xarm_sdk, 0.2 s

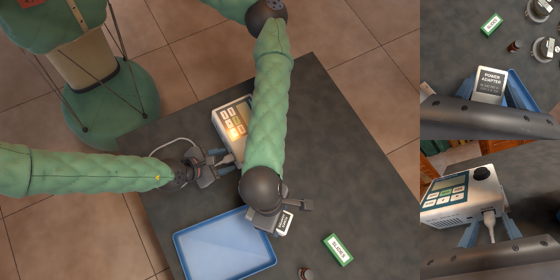R 797 185 43, 11 81 -58, 99 -14 0, 50. L 1024 184 136, 38 16 -91, 51 -86 6, 58. Camera 997 -13 992, -28 19 -94, 56 83 0
right.set_servo_cartesian([797.2, 185.5, 42.7, 179.7, -54.8, 82.4])
right.set_gripper_position(388)
left.set_servo_cartesian([1023.5, 184.3, 136.2, 176.4, -23.9, 31.9])
left.set_gripper_position(446)

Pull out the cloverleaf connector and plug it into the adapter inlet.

right.set_servo_cartesian([797.7, 190.4, 39.9, 179.5, -54.8, 82.4])
left.set_servo_cartesian([1023.4, 184.1, 136.8, 176.5, -23.9, 31.9])
left.set_gripper_position(369)
